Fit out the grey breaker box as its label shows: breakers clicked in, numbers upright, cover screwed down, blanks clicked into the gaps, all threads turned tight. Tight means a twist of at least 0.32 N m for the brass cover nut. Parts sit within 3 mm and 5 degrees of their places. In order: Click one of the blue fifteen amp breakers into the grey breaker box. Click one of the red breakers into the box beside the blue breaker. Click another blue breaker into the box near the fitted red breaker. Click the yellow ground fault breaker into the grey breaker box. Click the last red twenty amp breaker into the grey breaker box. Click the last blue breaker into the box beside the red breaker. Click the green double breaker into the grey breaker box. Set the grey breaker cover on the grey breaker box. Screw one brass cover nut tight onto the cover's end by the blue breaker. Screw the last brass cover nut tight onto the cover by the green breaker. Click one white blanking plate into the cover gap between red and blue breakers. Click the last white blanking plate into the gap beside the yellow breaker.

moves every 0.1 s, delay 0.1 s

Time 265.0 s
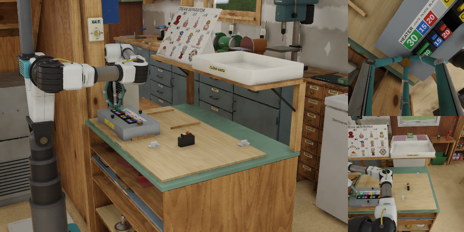C517 R423652782500600500419500441023t500482699i515508699m484510699e460590701

R499499501500538500500t500508498i489497497m509489496
R499499501500538500500t500509497i487497496m510487495
R499499500500537500500
R499499500500531500500i486498496
R499499500500496500500i486499496m509486495
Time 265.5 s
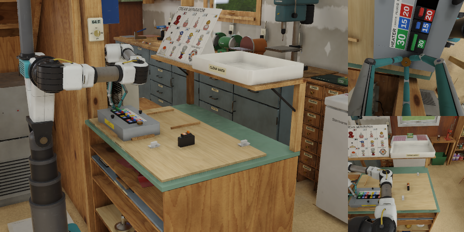C517 R423652782500600500401500487023t500483698i516507699m486511698e460591701

hold
Ri485501496m508485495
hold
hold
Rt500506499i490498498m507490497
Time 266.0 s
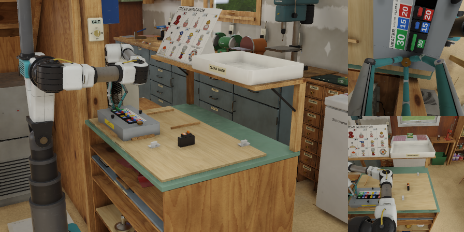C517 R423652782500600500401500483023t500483698i515509698m484509698e460590701

R498498501t500502499i497499499m503497499
Rt500499500i501500500m499500500
R498498501500498499500t500499500i501501500m499500500
R498498500500490499500t500498500i501502500m498500500
R498498500500482500500t500501500i499500500m500499500
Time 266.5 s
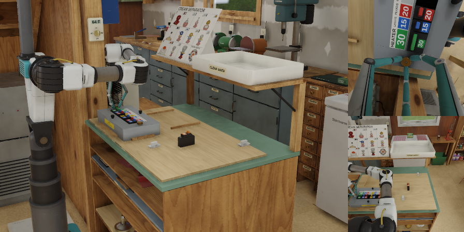C517 R423652782500600500402500482026t500481699i517509699m483510699e460590701

R498499501500483500500t500501500m501500500
R499501501t500500501m501500501
Rt500498501i497498501m503498501
Ri501500500m503498500
Rm505497500
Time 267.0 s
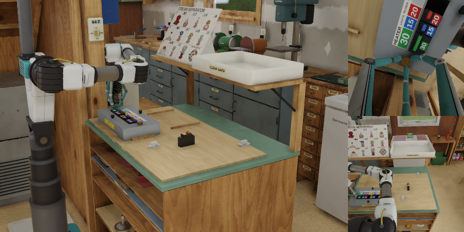C517 R423652782500600500406500467026t500480699i517510700m484510700e460590701

R499500501500501500500t500511497i486492495m513492495
R499500500500507500500t500523492i472484489m526485488
R499499500500515500500t500530488i462478481m537479480
R499499500500521500500t500521492i471483487m528484486
R498499500500524500500t500518494i473485489m526485488
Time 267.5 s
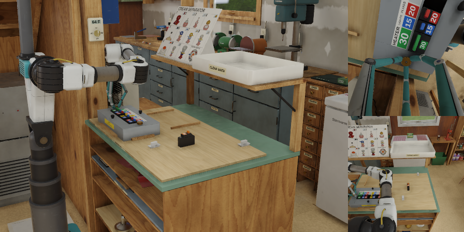C517 R423652782500600500403500477021t500483698i516508699m487509699e460590701

R498499500499525500500m524483488
R499499500499526500500t500521492i467486486m526480486
R499499500500526500500t500525490i462486483m529477484
R498499499500526499500t500527489i458486481m531474482
R498499499500526500500i457487480m529472482
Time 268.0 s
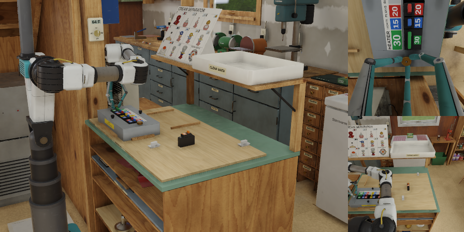C517 R423652782500600500400500507021t500484698i519505699m491512698e459591702

R498499499500525500500i456489481m528471482
R498499499500519500500i456490481m527470482
hold
Ri455491480m526468482
Ri454492480m526467482
